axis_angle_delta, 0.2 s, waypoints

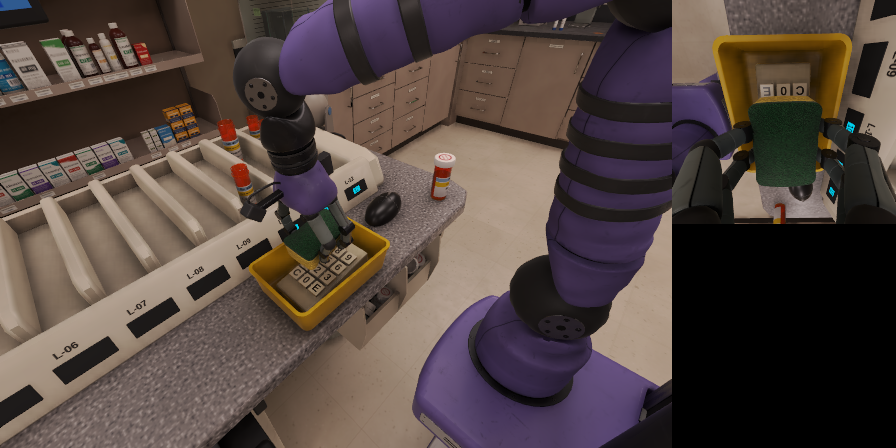R 365 170 1095, 0 -13 -99, 100 1 0, 47, tips 18 -30 147, 18 33 147, -18 33 147, -18 -32 147. Camera 73 392 1430, 57 -51 -64, -70 -71 -6

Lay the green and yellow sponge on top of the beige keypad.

position: 0.0 0.0 -0.4; rotation: -0.24 0.12 -0.96 0.1; gripper: 3.2; thumb: 0.0 0.4 -0.1; index: 0.0 -0.5 -0.1; middle: 0.0 -0.5 -0.1; ring: 0.0 0.3 0.0
